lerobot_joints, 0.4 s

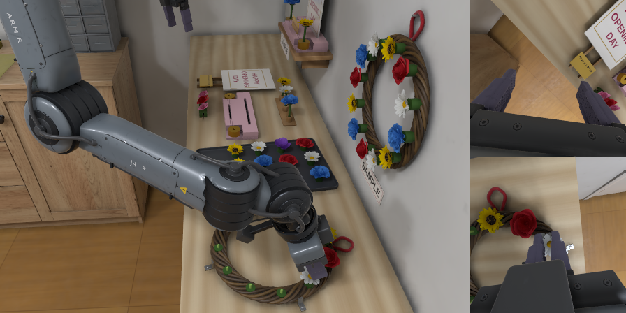R joints -3 7 48 82 -37 -60 8, 377 -563 67, 35 -11 -93, -31 -95 -1, 14. L joints 35 64 -54 94 -66 -20 -58, 445 404 176, 14 -7 -99, 27 -96 11, 94. Torso joints 617. Base. Camera 74 -873 644, 33 71 -62, 91 -41 0
{"right_j1.pos": -2.7, "right_j2.pos": 7.2, "right_j3.pos": 48.2, "right_j4.pos": 81.6, "right_j5.pos": -37.4, "right_j6.pos": -60.4, "right_j7.pos": 7.5, "right_grip.pos": 15, "left_j1.pos": 35.2, "left_j2.pos": 63.9, "left_j3.pos": -53.7, "left_j4.pos": 93.5, "left_j5.pos": -66.4, "left_j6.pos": -20.3, "left_j7.pos": -57.6, "left_grip.pos": 100, "t1.pos": 616.6, "forward.pos": 0.0, "left.pos": 0.0, "turn_left.pos": 0.0}

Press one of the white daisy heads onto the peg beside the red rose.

{"right_j1.pos": -3.1, "right_j2.pos": 7.5, "right_j3.pos": 47.5, "right_j4.pos": 80.6, "right_j5.pos": -36.4, "right_j6.pos": -59.4, "right_j7.pos": 7.0, "right_grip.pos": 14, "left_j1.pos": 35.2, "left_j2.pos": 64.0, "left_j3.pos": -53.7, "left_j4.pos": 93.6, "left_j5.pos": -66.5, "left_j6.pos": -20.3, "left_j7.pos": -57.5, "left_grip.pos": 100, "t1.pos": 616.1, "forward.pos": 0.0, "left.pos": -0.2, "turn_left.pos": 0.0}
